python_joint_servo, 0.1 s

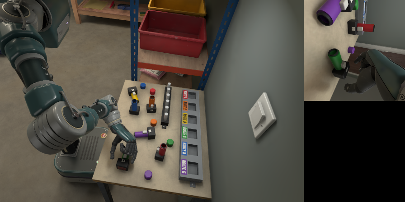R joints 66 56 -125 117 8 -103 83, 369 -357 62, -13 -78 -62, 99 -16 0, 45, tips 15 5 124, 15 87 125, 6 43 75, -10 40 66, -22 39 60. Torso joints 815. Base. Camera 442 -678 786, 4 66 -75, 100 2 7
arm.servo_j([1.154, 0.970, -2.190, 2.047, 0.136, -1.791, 1.441])
arm.gripper.move(0.045)
arm.move_thumb(0.015, 0.005, 0.124)
arm.move_index(0.015, 0.087, 0.125)
arm.move_middle(0.006, 0.043, 0.075)
arm.move_ring(-0.010, 0.040, 0.066)
arm.move_little(-0.022, 0.039, 0.060)
torso.move(0.815)
base.move(0.000, 0.000, 0.000)

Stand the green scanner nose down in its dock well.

arm.servo_j([1.125, 0.947, -2.185, 1.998, 0.130, -1.767, 1.455])
arm.gripper.move(0.038)
arm.move_thumb(0.014, 0.010, 0.124)
arm.move_index(0.015, 0.081, 0.125)
arm.move_little(-0.021, 0.039, 0.060)
